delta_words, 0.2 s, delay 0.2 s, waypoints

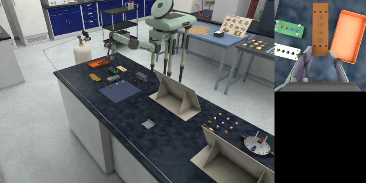R -309 930 2052, -19 95 -26, -80 1 60, 49. Base. Camera 1027, 0 56 83, 100 0 0

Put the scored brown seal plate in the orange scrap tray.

R left 69 down 7 away 54 cw 12 tipleft 1 close 9 B500500500
